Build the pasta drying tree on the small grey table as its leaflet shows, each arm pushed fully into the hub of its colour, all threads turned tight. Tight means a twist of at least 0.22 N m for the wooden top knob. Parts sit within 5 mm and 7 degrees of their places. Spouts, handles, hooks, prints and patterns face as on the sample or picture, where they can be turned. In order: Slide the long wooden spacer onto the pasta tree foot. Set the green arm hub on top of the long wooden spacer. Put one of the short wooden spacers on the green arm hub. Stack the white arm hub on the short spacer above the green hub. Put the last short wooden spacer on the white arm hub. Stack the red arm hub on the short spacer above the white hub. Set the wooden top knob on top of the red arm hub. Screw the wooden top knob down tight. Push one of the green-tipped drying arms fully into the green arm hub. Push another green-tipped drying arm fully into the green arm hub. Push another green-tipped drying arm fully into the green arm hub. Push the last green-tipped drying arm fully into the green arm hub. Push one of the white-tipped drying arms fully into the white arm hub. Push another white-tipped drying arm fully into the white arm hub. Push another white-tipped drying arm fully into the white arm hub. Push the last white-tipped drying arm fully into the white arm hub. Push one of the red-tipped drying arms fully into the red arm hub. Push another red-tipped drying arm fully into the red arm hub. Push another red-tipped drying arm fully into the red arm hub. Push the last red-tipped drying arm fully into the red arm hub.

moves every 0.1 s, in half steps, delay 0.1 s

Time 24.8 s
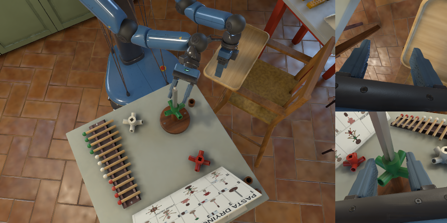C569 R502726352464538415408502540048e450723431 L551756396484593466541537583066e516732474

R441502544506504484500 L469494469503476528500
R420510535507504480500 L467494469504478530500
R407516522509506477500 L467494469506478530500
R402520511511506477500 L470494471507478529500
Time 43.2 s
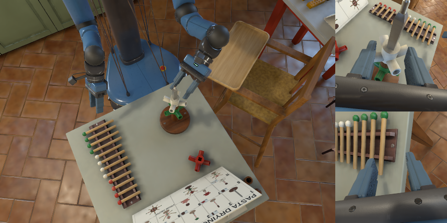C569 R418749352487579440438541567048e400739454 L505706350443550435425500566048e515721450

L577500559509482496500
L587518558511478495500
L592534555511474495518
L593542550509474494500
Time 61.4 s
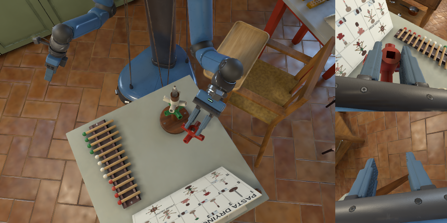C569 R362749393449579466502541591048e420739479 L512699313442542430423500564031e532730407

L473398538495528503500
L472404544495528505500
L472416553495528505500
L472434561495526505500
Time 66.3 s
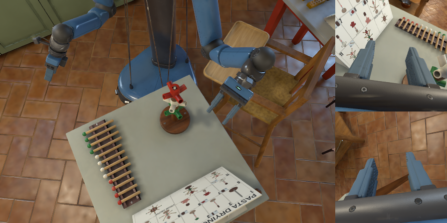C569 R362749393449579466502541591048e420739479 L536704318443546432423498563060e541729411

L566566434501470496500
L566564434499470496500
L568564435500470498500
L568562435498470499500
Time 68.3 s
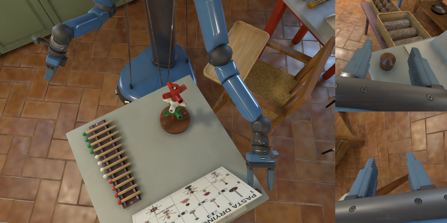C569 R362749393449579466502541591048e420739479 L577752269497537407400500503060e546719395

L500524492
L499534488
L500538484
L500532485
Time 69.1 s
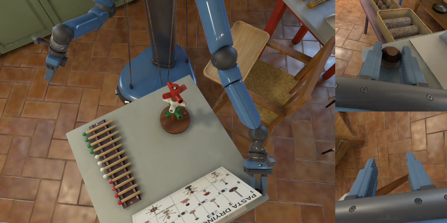C569 R362749393449579466502541591048e420739479 L577762265497537407400500503031e548712387

hold
L500488500502500500494
L499472502
L491450515502504500500
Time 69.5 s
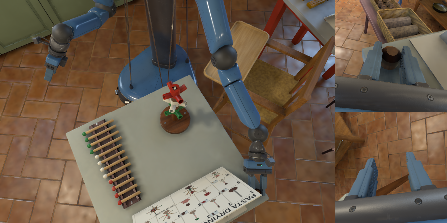C569 R362750393449579466502541591048e420739479 L577760265497538407400500503031e547714389

L482438534504510499500
L473430554506514499500
L464428569510520498500
L455430574510522498500
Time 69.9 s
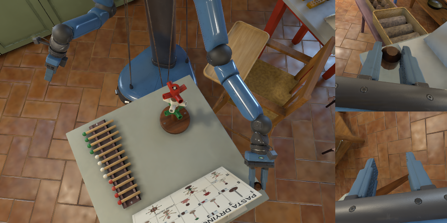C569 R362749393449579466502541591048e420739479 L572747274490542410401501511031e544724400

L449432573510524498500
L441432569508526498500
L438430563506528500500
L433430561506528500500
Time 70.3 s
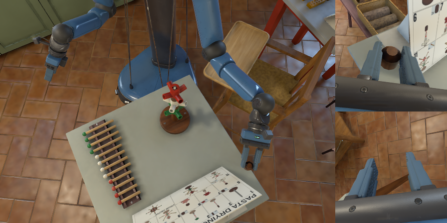C569 R362749393449579466502541591048e420739479 L561732289476548416404502528031e541728407

L431428561506528500500
L429430560504528501500
L426430558502530501500
L426430558500530502500
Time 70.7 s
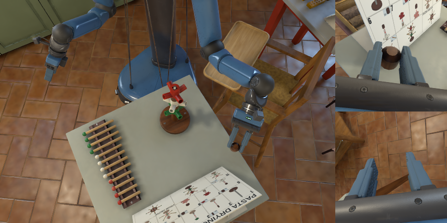C569 R362749393449579466502541591048e420739479 L546716303460551424411500546031e540729408

L426430558499530504500
L426428558499530504500
L426428558497530505500
L426428558497528505500
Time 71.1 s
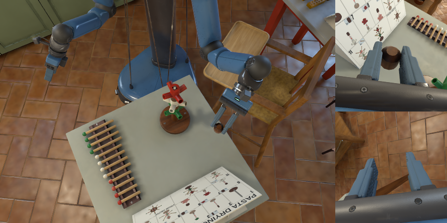C569 R362749393449579466502541591048e420739479 L531701316444550434423499564031e540728406

L427428560495528505500
L425432561494530508500
L423436563492530510500
L425446563492526508500
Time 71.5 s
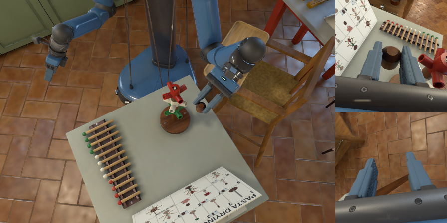C569 R362749393449579466502541591048e420739479 L515687329430545445437498578031e539726403

L431458559492524508500
L441474550494520508500
L454490539495516505500
L471506524497510505500
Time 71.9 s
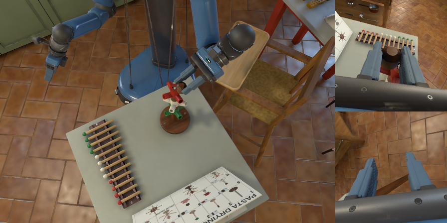C569 R362749393449579466502541591048e420739479 L501679341420539454449500586031e536727404

L486514512497506503500
hold
L500502500500500500500
hold
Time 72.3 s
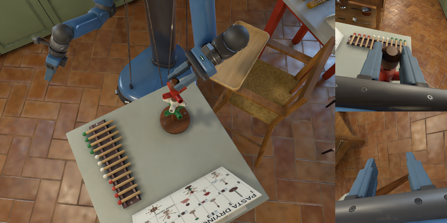C569 R362749393449579466502541591048e420739479 L498681343418537456453500588031e534729407

hold
L500504502
L500512502
L500514502
L500512502
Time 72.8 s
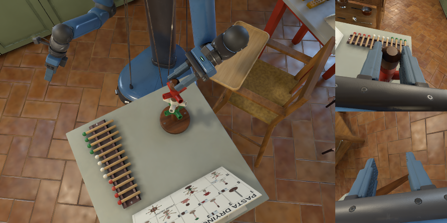C569 R362749393449579466502541591048e420739479 L498683344418537456453500588031e534730409

L500510500
L500508500
L500504500
hold
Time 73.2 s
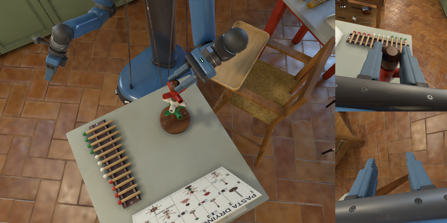C569 R362749393449579466502541591048e420739479 L498685344418537456452500588031e533731410

hold
L500502500500500500513
L500500500
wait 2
L502500500
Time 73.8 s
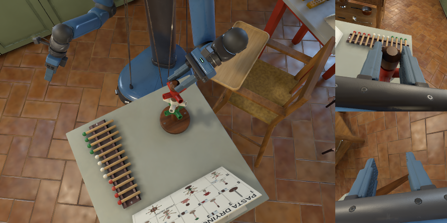C569 R362749393449579466502541591048e420739479 L498685344418537456452500588044e533731410

L504498501
L512492507
L519488512500500500516
L519488512
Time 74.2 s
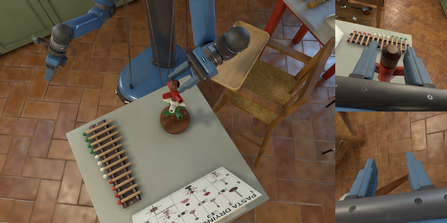C569 R362749393449579466502541591048e420739479 L501684345418537456452500588058e535730410

L517490508
L508494506
hold
L500500500
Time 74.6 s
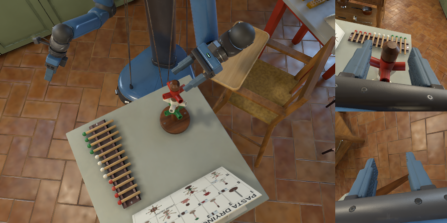C569 R362749393449579466502541591048e420739479 L503682346418537456453500588060e536730409

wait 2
R500494500e500494500 L500494500e500494498
R500482500e500484500 L500484500e500482498
R500470500e500470500 L500472500e500470500
R500462500e500462500 L500462502e500462500
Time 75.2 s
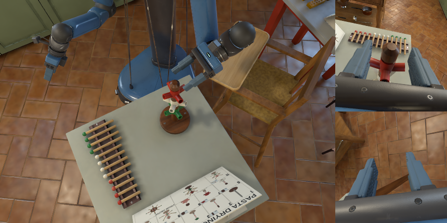C569 R362747393449579466502541591048e420735479 L503680346418537456453500588060e536726409

R500452500e500460498 L500452502e502456493
R500450502e499460496 L500450500e504454491
R500456500e500460498 L500456500e501458496
R500462500e500460500 L500460500e500460500
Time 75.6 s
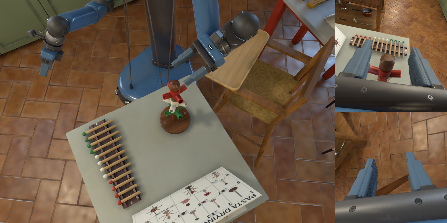C569 R362736393449579466502541591048e419726478 L503669346418537456453500588060e537717408

R500462500e500460500 L500460500e500460500
R500458502e500460500 L500458500e501458498
R500460502e500460500 L500460502e500460500
R500462500e500460500 L500460502e500460500
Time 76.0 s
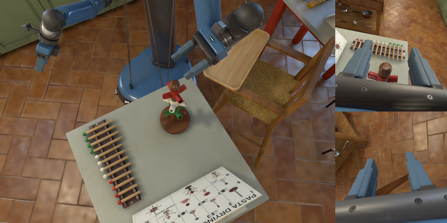C569 R362727393449579466502541591048e419718478 L503660346418537456453500588060e537708407

R500460500e500460500 L500460500e500460500
R500458500e500460500 L500460500e500460498
R500464500e500460502 L498464500e499462502
R500462500e500460500 L500462500e500460500
